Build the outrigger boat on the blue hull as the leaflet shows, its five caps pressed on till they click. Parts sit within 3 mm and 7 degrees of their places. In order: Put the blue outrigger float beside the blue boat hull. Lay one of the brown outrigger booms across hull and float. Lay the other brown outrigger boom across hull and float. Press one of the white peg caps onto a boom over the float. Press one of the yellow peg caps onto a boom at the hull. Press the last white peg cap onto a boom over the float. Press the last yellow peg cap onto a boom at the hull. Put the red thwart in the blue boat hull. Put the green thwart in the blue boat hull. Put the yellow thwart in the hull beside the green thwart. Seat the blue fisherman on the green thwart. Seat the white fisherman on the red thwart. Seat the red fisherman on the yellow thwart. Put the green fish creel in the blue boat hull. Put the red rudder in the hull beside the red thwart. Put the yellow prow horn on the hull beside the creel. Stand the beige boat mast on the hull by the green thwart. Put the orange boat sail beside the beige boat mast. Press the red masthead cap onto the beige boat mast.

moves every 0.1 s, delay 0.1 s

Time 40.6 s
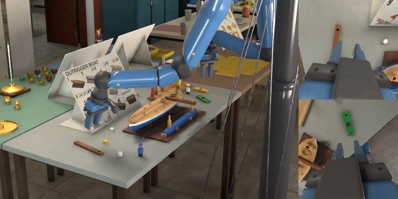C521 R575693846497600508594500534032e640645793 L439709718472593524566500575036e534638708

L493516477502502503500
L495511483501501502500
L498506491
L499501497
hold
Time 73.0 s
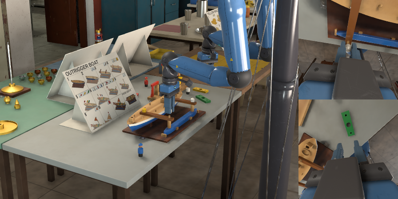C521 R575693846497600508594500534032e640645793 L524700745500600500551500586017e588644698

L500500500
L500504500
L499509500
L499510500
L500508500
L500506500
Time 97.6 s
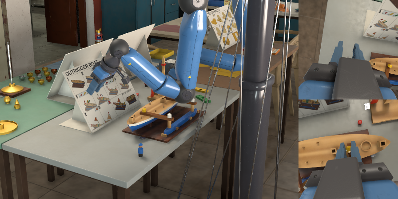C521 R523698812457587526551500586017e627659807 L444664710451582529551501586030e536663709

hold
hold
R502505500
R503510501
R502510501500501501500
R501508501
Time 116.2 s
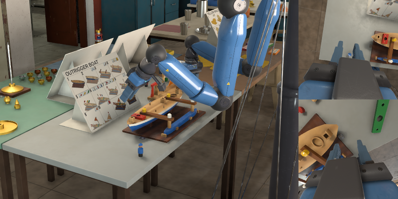C521 R558705836499600500585501553048e621663791 L479664690451582529552500586030e570663688

R529521537501506499500
R527519534501505500500
R523516530501504500510
R518513524501503500507
R513510517
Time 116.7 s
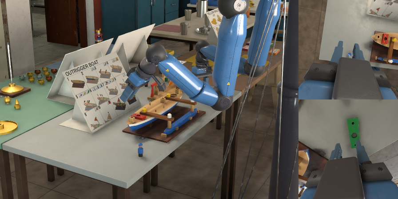C521 R571714852500600500589500546041e624663792 L479664690451582529552500586030e570663688

R507505509500501499500
hold
hold
hold
hold
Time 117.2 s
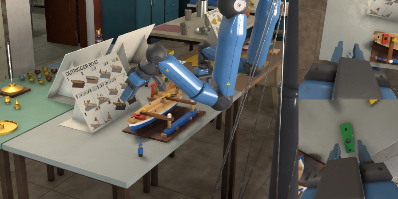C521 R573716856500600500589500545048e624663794 L479664690451582529552500586030e570663688

hold
R500512500
R500523500
R500525500500500501500
R500520500501500501500
R501511500
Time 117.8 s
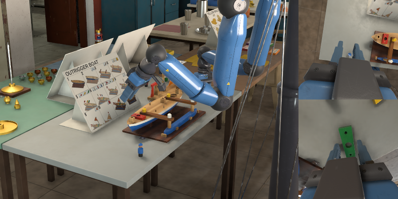C521 R573725856500600500589500545048e624663794 L479664690451582529552501586030e570663688

hold
hold
R500500500500500500472
hold
hold
hold
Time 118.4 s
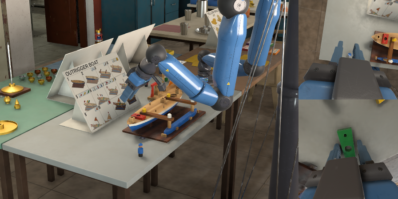C521 R574727856500600500589500545035e624663793 L479664690451582529552501586030e570663688

hold
hold
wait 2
R499489499500499500500
R497477496500498500500
R490470488500497500500
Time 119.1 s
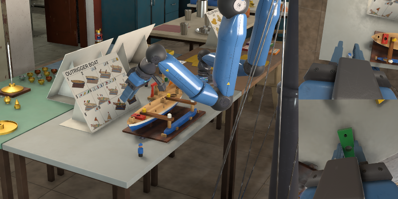C521 R573723855500600501589500546031e624663793 L479664690451582529552501586030e570663688

R482468480500495500500
R476468473499493500500
R473470469499492500500
R471473468499492500500
R469475467499492500500
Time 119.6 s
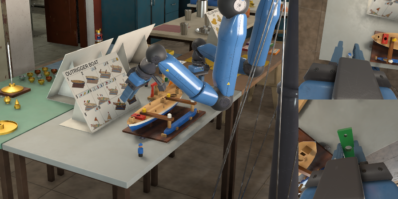C521 R561706842500600501583500556031e621663792 L479664690451582529552501586030e570663688

R468479465500491501500
R467484463501491502500
R466488463500491502500
R465492462500491502500
R465495462499491501500
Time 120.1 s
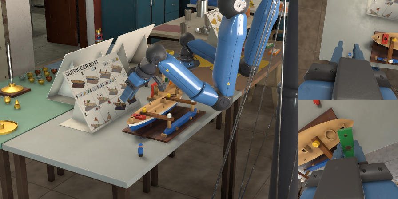C521 R543697823498600502572501569031e613661791 L479664690451582529552501586030e570663688

R466498461499491499500
R466499461499491498500
R466500461499491498500
R466500462499492499500
R466500463499493500500
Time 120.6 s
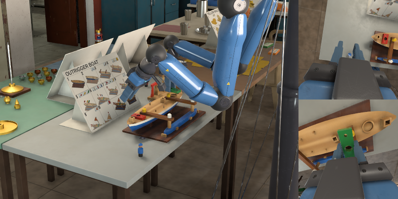C521 R526696803500600501561500580031e602658789 L479664690451582529552501586030e570663688

R470503466499494500500
R475508472500495501500
R485514483500496501500
R495517494
R499511499
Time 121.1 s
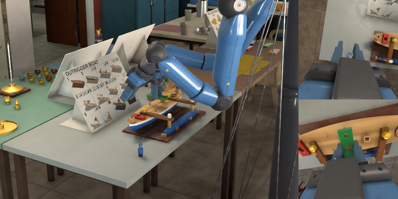C521 R511700787500600500552499586031e590653784 L479664690451582529552500586030e570663688

hold
hold
R500500500
R500501500
R501505500
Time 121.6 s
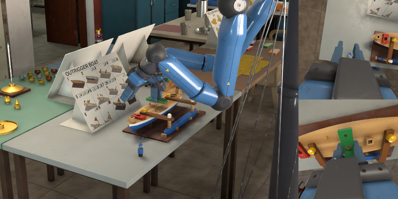C521 R510703787500600500551500586031e590653784 L479664690451582529552501586030e570663688

R501510501499500500500
R501510501
R500508500
R500508500
R500508500
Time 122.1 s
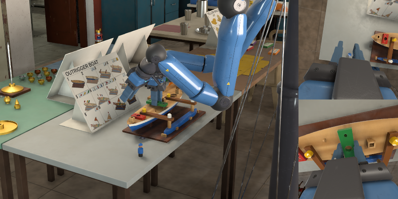C521 R511708787500600499551501586031e590653784 L479664690451582529552501586030e570663688

R500505500
hold
hold
R501501500500500499510
hold
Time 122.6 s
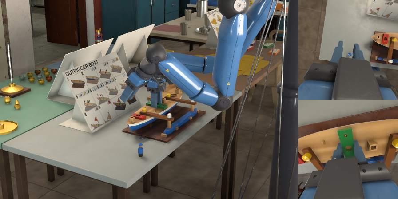C521 R510709787500600499551501586031e590653784 L479664690451582529552501586030e570663688

hold
hold
hold
hold
R501489501500500500507
R502477503
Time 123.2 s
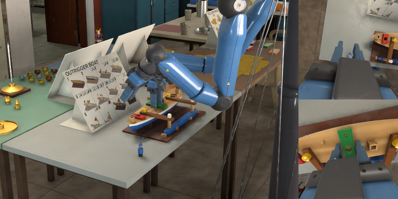C521 R511708787501600500551500586048e590653784 L479664690451582529552500586030e570663688

R507471513
R515472524500501500500
R521480535
R524488542500501500500
R526495545500502500500
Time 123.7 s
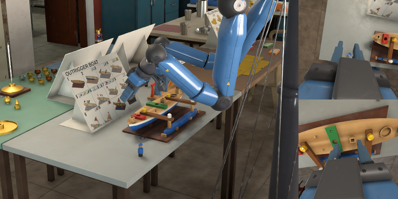C521 R520695802500600499552501585048e596656789 L479664690451582529552500586030e570663688

R526498545500502501500
R526500545501501501500
R526500545502501501500
R526500545501502501500
R527500545
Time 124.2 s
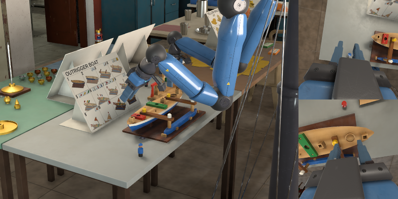C521 R534695826497600500555502583048e606659795 L479664690451582529552500586030e570663688

R527501545501501500500
R526502545501502499500
R526504544500502498500
R527507544500501497500
R526510544500501498500
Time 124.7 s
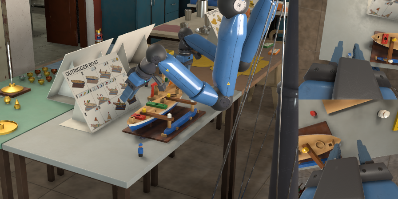C521 R550697851499600499557501582048e609659802 L479664690451582529552500586030e570663688

R525513543
R525516542500502500500
R525519541501502500493
R523520541501501500500
R523522539501501500500
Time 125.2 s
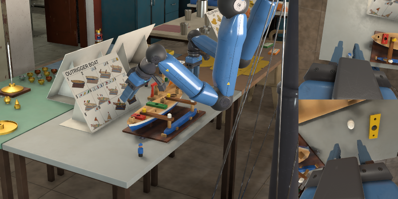C521 R564707874500600499559501581048e611657811 L479664690451582529552500586030e570663688

R521520536501501500500
R518518531501501500510
R514513525501501500507
R510509518
R505505510
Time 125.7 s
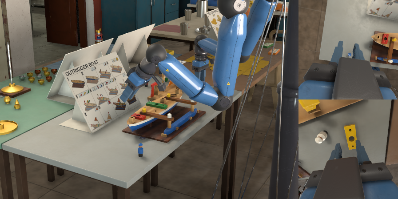C521 R573716890500600499560501580043e612653820 L479664690451582529552501586030e570663688

hold
hold
hold
hold
hold
R500511500
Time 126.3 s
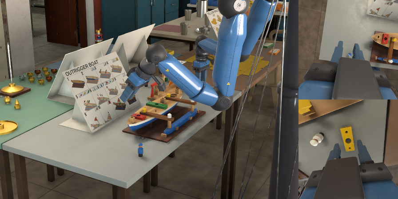C521 R574716891500600500561500580048e612653821 L479664690451582529552501586030e570663688

R500523500
R500525500
R500520500
R500511500
hold
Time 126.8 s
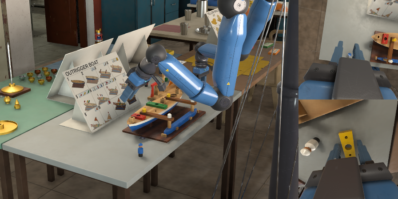C521 R574727891500600500561500580048e611652822 L479664690451582529552501586030e570663688

hold
R500500499500501500472
hold
hold
hold
hold
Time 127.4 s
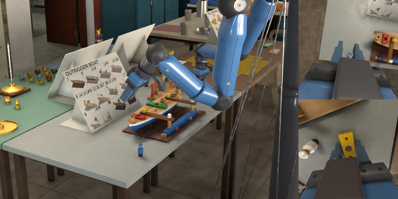C521 R573727891500600500561500579031e611652822 L479664690451582529552501586030e570663688

R501499500
hold
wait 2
R499488500
R499476499500499500500
R497465494
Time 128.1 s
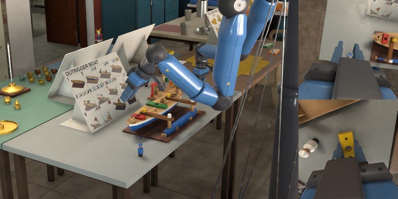C521 R573723891500600500561500579031e612653821 L479664690451582529552501586030e570663688

R493459487500499499500
R487461477
R481468467499499500500
R477477461499499500500
R474486457500499500500
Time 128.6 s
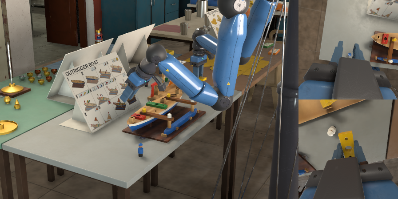C521 R566704879500600500560500580031e611656812 L479664690451582529552501586030e570663688

R473492455500499500500
R473494454499498500500
R474495454
R473495454499499500500
R473495454499499500500
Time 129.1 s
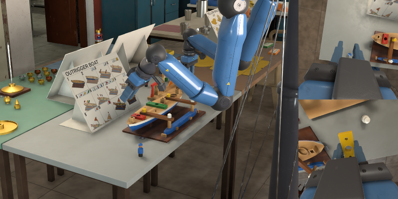C521 R551699854501600500558499582031e609659802 L479664690451582529552501586030e570663688

R473494455500498500500
R473495455500498501500
R473495455
R474495455500499501500
R473494455
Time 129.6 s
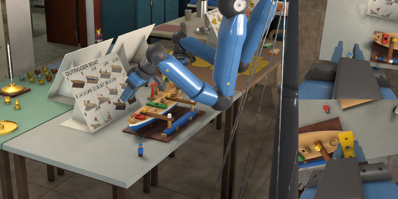C521 R536697829500600501556499583031e605659795 L479664690451582529552501586030e570663688

R473494455499499501500
R473494455499498501500
R473495454
R473494455499499500500
R474494455499499499500
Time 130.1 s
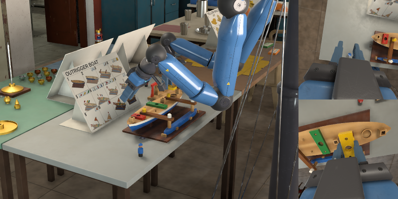C521 R521694804499600501553500585031e596656789 L479664690451582529552501586030e570663688

R474495455499499499500
R474498455500498500500
R475503457
R479512463
R484519472499499500500
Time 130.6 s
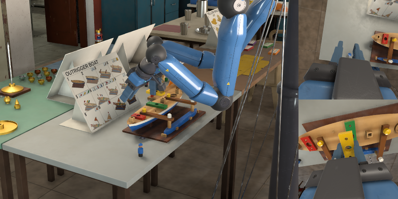C521 R506693780501600501551499586031e584649781 L479664690451582529552501586030e570663688

R491522485
R497521496
R500513501
hold
hold
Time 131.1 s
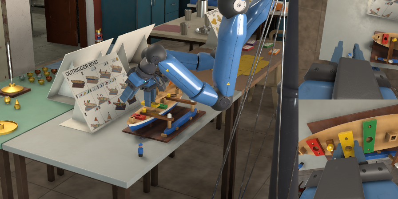C521 R503703774501600500551500586031e582648779 L479664690451582529552501586030e570663688

hold
R500505500500501501500
R500510500
R500510500
R500508500
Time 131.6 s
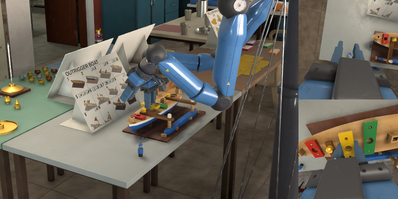C521 R503706774500600500552500586031e583649779 L479664690451582529552500586030e570663688

R500508500
R501508500
hold
R500501500
hold
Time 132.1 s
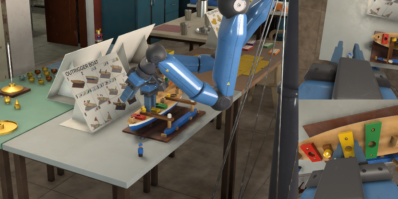C521 R503709774500600500551500586031e583649779 L479664690451582529552500586030e570663688

hold
R500500500500500500510
hold
hold
hold
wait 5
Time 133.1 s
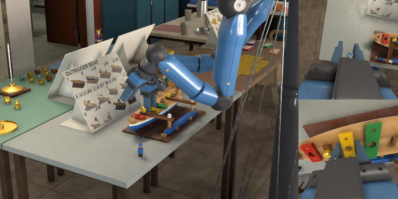C521 R503709774500600500551500586041e583649779 L479664690451582529552500586030e570663688

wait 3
R501489501 L504510501498500497500
R504480504 L507521502496500493500
R513479515501500501500 L510529502494500490500
R522483526501500501500 L512534503493500488500
R528488534501500501500 L513535503492500486500
